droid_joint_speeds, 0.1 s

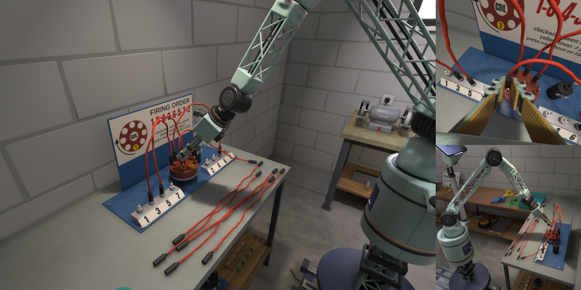R joints -32 41 111 47 -15 -32, 844 439 171, 61 16 -77, 25 -97 0, 16. Torso joints 143. Base. Camera 249 1042 661, 51 -73 -47, -81 -58 2

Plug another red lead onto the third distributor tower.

[0.02, 0.08, -0.17, 0.20, 0.07, -0.23, 1.00, 0.000, 0.000, 0.000, 0.00]
